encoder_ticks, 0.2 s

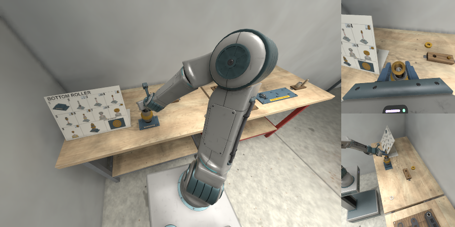R joints 38 18 65 135 43 -22 129, 539 175 214, 74 27 -62, 34 -94 0, 40. Torso joints 540. Base. Camera -1 133 699, 64 -15 -75, -23 -97 0
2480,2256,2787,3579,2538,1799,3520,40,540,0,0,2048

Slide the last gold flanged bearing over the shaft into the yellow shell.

2454,2319,2774,3594,2507,1732,3522,30,540,0,0,2048
